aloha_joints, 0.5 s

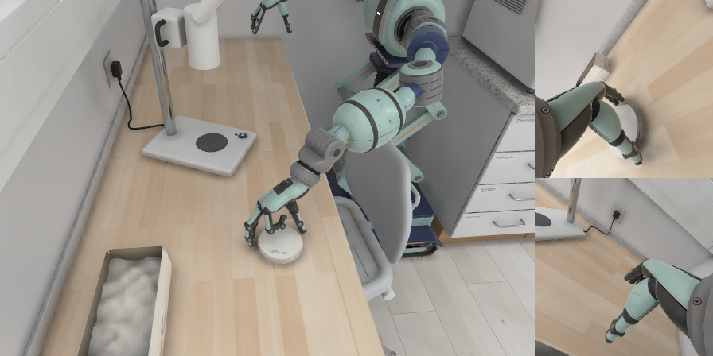R joints 107 16 -82 107 -108 98 -92, 495 30 1042, 0 0 -100, 100 0 0, 96, tips 15 -12 123, 21 106 124, 4 106 125, -13 107 122. L joints 100 70 -114 43 99 -41 -20, 559 782 871, -5 30 -95, -98 -20 -1, 96, tips 15 12 123, 24 -106 124, 6 -107 125, -10 -40 66. Torso joints 298. Camera 648 1326 1511, -9 -75 -66, -100 10 2
[1.744, 1.216, -1.992, 0.752, 1.721, -0.712, -0.349, 1.00, 0.015, 0.012, 0.123, 0.024, -0.106, 0.124, 0.006, -0.107, 0.125, -0.010, -0.040, 0.066, 1.869, 0.287, -1.426, 1.872, -1.893, 1.707, -1.603, 1.00, 0.015, -0.012, 0.123, 0.021, 0.106, 0.124, 0.004, 0.106, 0.125, -0.013, 0.107, 0.122, 0.298]

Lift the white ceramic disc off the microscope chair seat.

[1.721, 1.218, -1.988, 0.758, 1.723, -0.694, -0.344, 1.00, 0.016, 0.012, 0.122, 0.024, -0.106, 0.124, 0.006, -0.107, 0.125, -0.010, -0.040, 0.066, 1.869, 0.287, -1.426, 1.872, -1.893, 1.707, -1.603, 1.00, 0.015, -0.012, 0.123, 0.021, 0.106, 0.124, 0.004, 0.106, 0.125, -0.013, 0.107, 0.122, 0.298]
